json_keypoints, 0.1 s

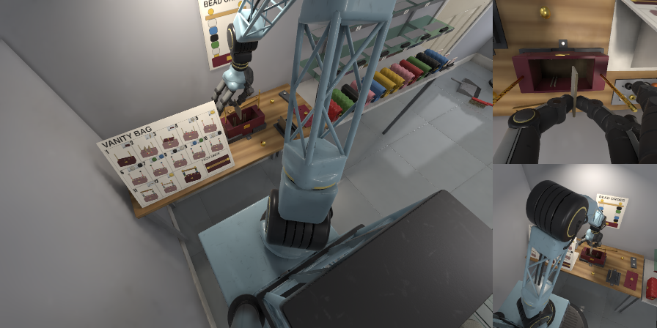R 616 -127 176, 9 8 -99, 5 100 8, 0, tips 0 -12 175, 30 95 176, 0 8 178, -30 95 176. Camera -1 170 799, 44 -25 -86, -49 -87 0
{"arm": {"points": [605.3, -136.6, 295.5, 615.6, -137.3, 175.5, 616.7, -117.4, 177.2], "thumb": [0.0, -12.3, 175.2], "index": [30.3, 95.3, 175.9], "middle": [0.0, 8.4, 177.8], "ring": [-30.3, 95.3, 175.9]}}

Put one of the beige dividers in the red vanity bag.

{"arm": {"points": [604.0, -136.8, 294.6, 614.3, -137.6, 174.6, 615.4, -117.7, 176.2], "thumb": [0.0, 5.5, 167.1], "index": [30.3, 95.1, 176.0], "middle": [0.0, -19.2, 162.6], "ring": [-30.3, 95.1, 176.0]}}
